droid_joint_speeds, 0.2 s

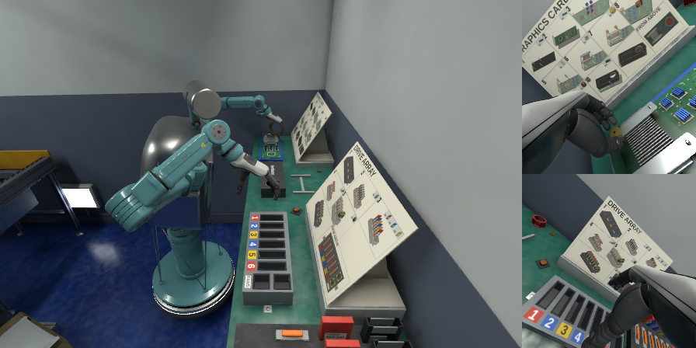R joints 85 118 -21 134 106 -89 47, 339 -419 241, 0 0 -100, 94 -35 0, 96, tips 15 -12 123, 21 106 124, 4 106 125. L joints 127 78 -107 95 89 -56 8, 589 445 69, -1 0 -100, -99 17 1, 22, tips 16 -28 124, 24 -65 125, 6 -66 125. Torso joints 134. Base. Camera 255 -1069 701, 13 85 -52, 99 -17 -3

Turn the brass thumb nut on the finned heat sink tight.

[0.00, 0.00, 0.00, 0.00, 0.00, 0.00, 0.00, 0.00, 0.000, 0.000, 0.000, 0.000, 0.000, 0.000, 0.000, 0.000, 0.000, -0.01, -0.13, 0.01, 0.48, -1.31, -0.66, 2.55, 0.76, -0.006, -0.001, 0.003, 0.000, 0.000, 0.000, 0.000, 0.000, 0.000, 0.000, 0.000, 0.000, 0.00]
